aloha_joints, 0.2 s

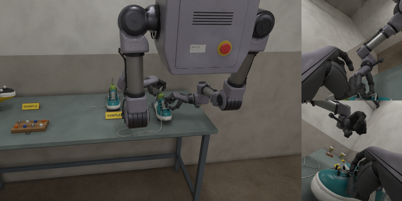R joints 5 -1 78 83 -78 -89, 419 -13 883, 7 72 -69, 21 67 71, 4, tips 15 33 108, 22 60 110, 5 43 74, -11 40 66, -27 38 60. L joints -9 -1 119 71 -81 -66, 378 35 1001, 16 -62 -77, -23 74 -64, 6, tips 15 -32 109, 22 -61 109, 5 -44 74, -11 -40 66, -27 -38 60. Torso joints 587. Base. Camera -737 297 1496, 89 -16 -43, -17 -99 3
[-0.156, -0.024, 2.070, 1.234, -1.408, -1.150, 0.06, 0.015, -0.032, 0.109, 0.022, -0.061, 0.109, 0.005, -0.044, 0.074, -0.011, -0.040, 0.066, -0.027, -0.038, 0.060, 0.090, -0.011, 1.369, 1.454, -1.370, -1.554, 0.04, 0.015, 0.033, 0.108, 0.022, 0.060, 0.110, 0.005, 0.043, 0.074, -0.011, 0.040, 0.066, -0.027, 0.038, 0.060, 0.587, 0.000, 0.000, 0.000]

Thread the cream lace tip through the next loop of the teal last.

[-0.157, -0.023, 2.071, 1.235, -1.407, -1.149, 0.06, 0.015, -0.032, 0.109, 0.022, -0.061, 0.109, 0.005, -0.043, 0.073, -0.011, -0.040, 0.066, -0.027, -0.037, 0.060, 0.090, -0.013, 1.366, 1.452, -1.368, -1.557, 0.01, 0.015, 0.036, 0.108, 0.022, 0.057, 0.110, 0.005, 0.044, 0.074, -0.011, 0.040, 0.066, -0.027, 0.038, 0.060, 0.587, 0.000, 0.000, 0.000]
